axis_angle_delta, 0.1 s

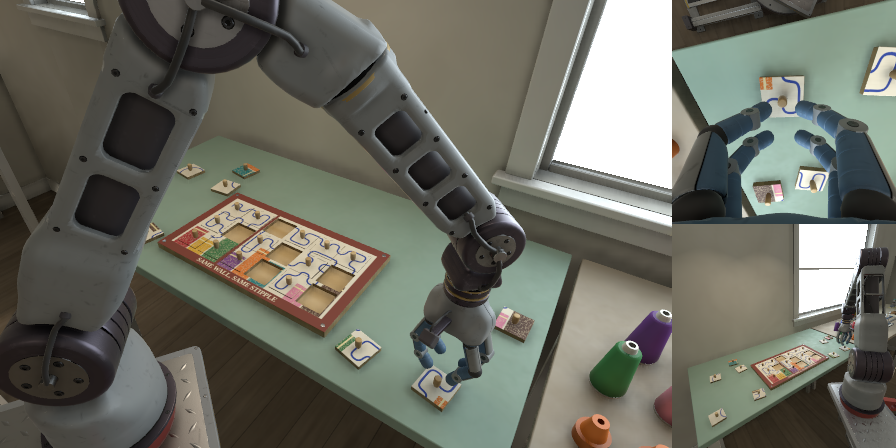R 178 -477 50, 0 0 -100, 91 41 0, 24, tips 18 -20 147, 18 20 147, -18 20 146, -18 -20 147. Base. Camera -123 -160 604, 74 -32 -59, -39 -92 1

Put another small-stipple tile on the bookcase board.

position: 0.0 0.0 -0.4; gripper: 2.3; thumb: 0.0 0.2 0.0; index: 0.0 -0.2 0.0; middle: 0.0 -0.1 0.0; ring: 0.0 0.2 0.0
base: 0.0 0.0 0.0
